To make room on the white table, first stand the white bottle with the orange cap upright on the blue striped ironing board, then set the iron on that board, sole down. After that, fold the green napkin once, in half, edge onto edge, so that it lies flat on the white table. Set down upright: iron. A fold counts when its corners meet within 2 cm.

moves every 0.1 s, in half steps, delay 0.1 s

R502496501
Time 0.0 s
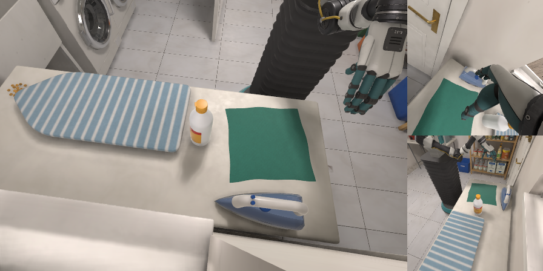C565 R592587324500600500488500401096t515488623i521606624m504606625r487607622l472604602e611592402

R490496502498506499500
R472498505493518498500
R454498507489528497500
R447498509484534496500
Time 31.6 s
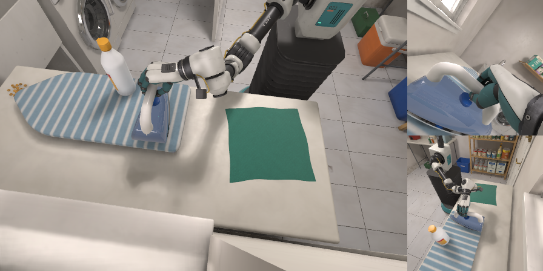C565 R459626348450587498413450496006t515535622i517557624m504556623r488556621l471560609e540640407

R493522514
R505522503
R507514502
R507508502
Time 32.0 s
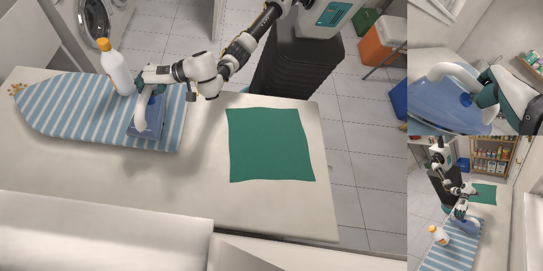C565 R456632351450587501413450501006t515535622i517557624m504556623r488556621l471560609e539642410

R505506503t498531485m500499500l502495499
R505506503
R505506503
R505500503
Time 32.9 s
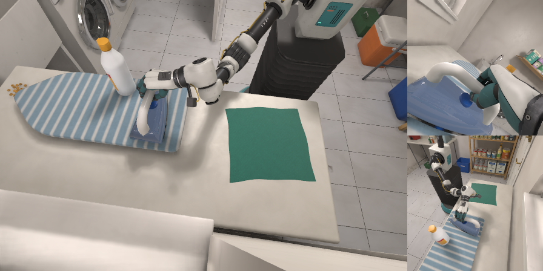C565 R456637351450587501413450501006t514535622i517557624m504556624r488556621l471560609e539644412

R505490503t500498500i500502500m500502500r500502500l500502500
R505488503t499497500i499504500m500505500r500505500l500503500
R504488501t499491500i500511500m500509499r500512500l500512500
R505488503t500480500i500523500m500521501r500524500l499517501
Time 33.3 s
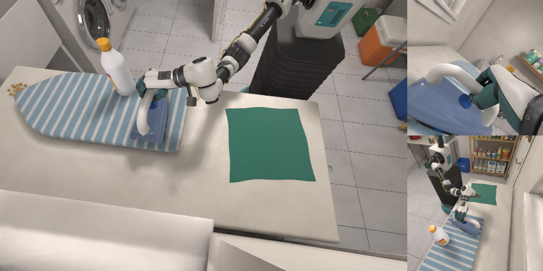C565 R456636351450587501413450501015t514530623i517561624m504559624r488560620l472563609e539644412

Rt501479501i503519501r500519501l500513500
R502494501t501487501i502511501m500513501l501510500
R500494502t501498501i503502501l501506499
R502492501t500503500
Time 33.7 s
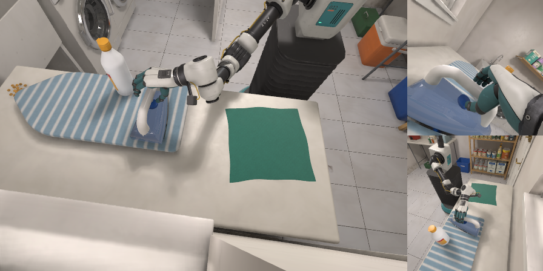C565 R456635351450587501413450501055t515510624i519581625m504579625r488580621l472580610e539644411

Rt500503500
R502492501
hold
hold
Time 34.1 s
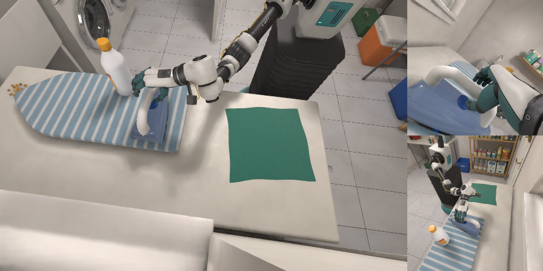C565 R456635351450587501413450501052t515513624i520581626m504580625r488580621l472583609e539643411

hold
R513476503i501500500
R523452502
R527428501
R525418502
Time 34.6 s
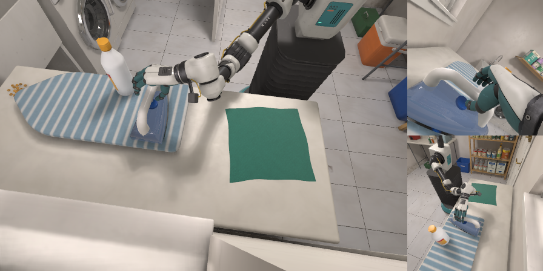C565 R458631351450587501413450501052t515513624i521581626m504580625r488580621l472583609e539642410

R519416501
R515422500500498500500
R511452503503488497500
R512482505507474494500t500505500i500495500m500495500r500495500l500493500
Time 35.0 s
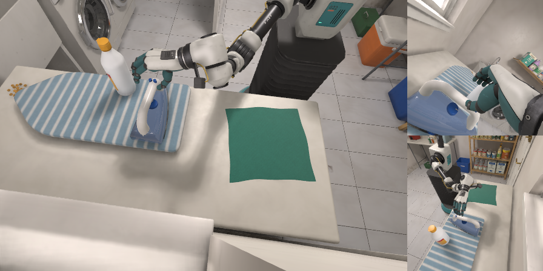C565 R461616351450587501413450501052t515513624i521581626m504580625r488580621l472583609e540635404

R514502505511464493500
R516504504511462493500t500505500i500495500r500495500
R517502502511462493500t500501500i500499500m500500501r500497500
R516500500511462495500t500509499i500495499m500498500
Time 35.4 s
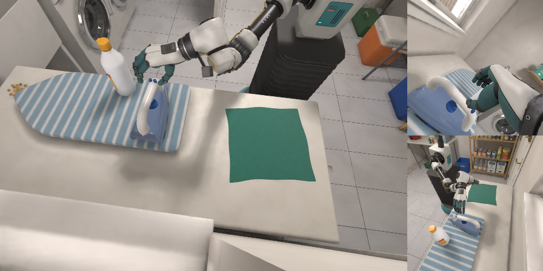C565 R464615351454589496413455479043t515517624i521576626m504575625r488576622l472576609e537637409

R516498498511462495500t500502500i500498500
R515498500511462495500t500510499i499493499m500496499
R513498501511462493500t500498500i500501500m500499500
R511500501511462493500i500501500
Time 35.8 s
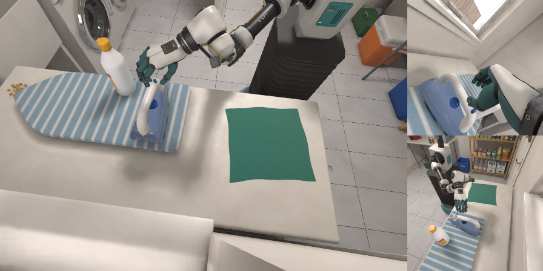C565 R467615350459591492421460453035t515523624i521572625m504573625r488574622l472576609e531638415

R509500502511462493500t500495501
R511498501511462493500
R511500501509462494500
R513502503508462492500
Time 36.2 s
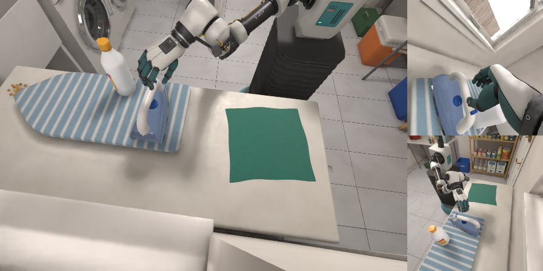C565 R468616350466593490435469431038t515520624i521573625m504573625r488574622l472576609e525636422

R516504504508464492500
R520506505510464489500
R526510504510462489500
R530512505508462490500
